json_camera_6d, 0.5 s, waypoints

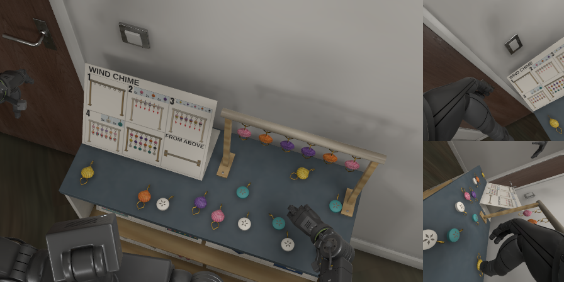R 260 219 1628, 14 -8 99, -81 -58 7, 43, tips 12 12 105, 20 67 105, 5 67 105, -9 34 56, -18 33 50. L -468 -109 1413, 0 45 89, -15 88 -44, 81, tips 13 10 103, 18 -89 104, 3 -90 105, -11 -90 102, -24 -88 86. Base. Camera 2455, 0 -44 -90
{"right": {"position": [0.260, 0.219, 1.628], "rotation": [-0.567, 0.810, 0.152, -0.811, -0.580, 0.068], "gripper": 0.043, "thumb": [0.012, 0.012, 0.105], "index": [0.020, 0.067, 0.105], "middle": [0.005, 0.067, 0.105], "ring": [-0.009, 0.034, 0.056], "little": [-0.018, 0.033, 0.050]}, "left": {"position": [-0.468, -0.109, 1.413], "rotation": [0.988, 0.136, -0.067, -0.151, 0.884, -0.442], "gripper": 0.081, "thumb": [0.013, 0.010, 0.103], "index": [0.018, -0.089, 0.104], "middle": [0.003, -0.090, 0.105], "ring": [-0.011, -0.090, 0.102], "little": [-0.024, -0.088, 0.086]}, "base": [0.000, 0.000, 0.000]}

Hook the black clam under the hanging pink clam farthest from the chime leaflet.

{"right": {"position": [0.333, 0.311, 1.674], "rotation": [-0.643, 0.711, -0.284, -0.765, -0.592, 0.253], "gripper": 0.043, "thumb": [0.012, 0.011, 0.105], "index": [0.020, 0.067, 0.105], "middle": [0.005, 0.067, 0.105], "ring": [-0.009, 0.034, 0.055], "little": [-0.018, 0.033, 0.050]}, "left": {"position": [-0.468, -0.109, 1.413], "rotation": [0.988, 0.136, -0.066, -0.151, 0.884, -0.442], "gripper": 0.081, "thumb": [0.013, 0.010, 0.103], "index": [0.018, -0.089, 0.104], "middle": [0.003, -0.090, 0.105], "ring": [-0.011, -0.090, 0.102], "little": [-0.024, -0.088, 0.086]}, "base": [0.000, 0.000, 0.000]}
